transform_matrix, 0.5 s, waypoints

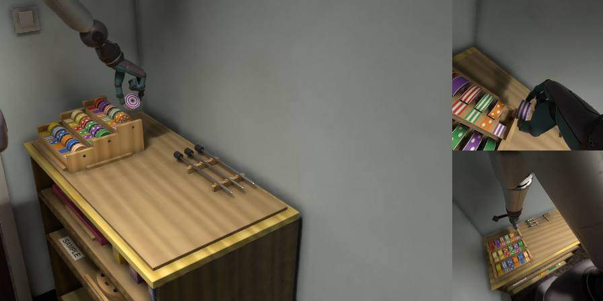R 564 133 184, -7 -6 -100, 100 -1 -7, 27, tips 15 17 124, 15 74 125, 7 44 66, -10 41 59, -22 40 54. Base. Camera -114 -1224 784, 54 70 -46, 79 -61 0
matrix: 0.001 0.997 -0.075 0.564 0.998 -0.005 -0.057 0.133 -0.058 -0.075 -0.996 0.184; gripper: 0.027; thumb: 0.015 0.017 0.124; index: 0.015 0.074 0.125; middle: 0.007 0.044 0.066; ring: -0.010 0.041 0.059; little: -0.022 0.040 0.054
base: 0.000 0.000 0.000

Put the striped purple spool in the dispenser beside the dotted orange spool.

matrix: -0.037 0.998 -0.049 0.551 0.967 0.048 0.249 0.139 0.251 -0.038 -0.967 0.169; gripper: 0.012; thumb: 0.015 0.024 0.124; index: 0.016 0.067 0.124; middle: 0.007 0.045 0.066; little: -0.021 0.040 0.054
